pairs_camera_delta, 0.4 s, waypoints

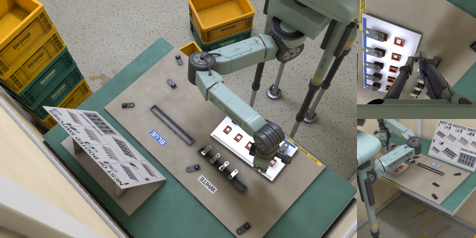R 289 162 1319, 10 44 89, -39 84 -37, 14. Base. Camera 1376, -8 -43 -90

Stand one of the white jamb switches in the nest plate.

position x=+15 y=-9 z=+3 rotation rx=-1.7 ry=-9.2 rz=-18.6 grip=-6 | base forward=+0 left=+0 turn_left=+0.0
